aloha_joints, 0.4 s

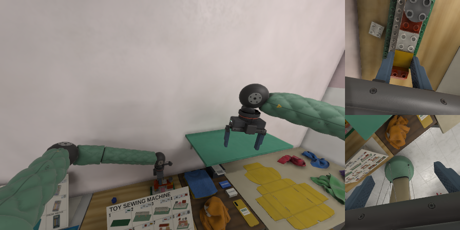R joints 94 52 -74 124 -77 105 -106, 610 -199 581, 0 0 -100, 0 -100 0, 110. L joints 77 43 -106 97 76 -67 -10, 760 216 107, 0 0 -100, -93 -37 0, 31. Torso joints 855. Base. Camera 157 16 874, 92 16 -36, 17 -99 0
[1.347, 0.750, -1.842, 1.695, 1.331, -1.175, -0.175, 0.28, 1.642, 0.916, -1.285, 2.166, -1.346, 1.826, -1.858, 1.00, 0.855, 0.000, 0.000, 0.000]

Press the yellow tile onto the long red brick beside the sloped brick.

[1.332, 0.743, -1.843, 1.678, 1.324, -1.163, -0.181, 0.16, 1.641, 0.915, -1.286, 2.162, -1.347, 1.826, -1.860, 1.00, 0.855, 0.000, 0.000, 0.000]
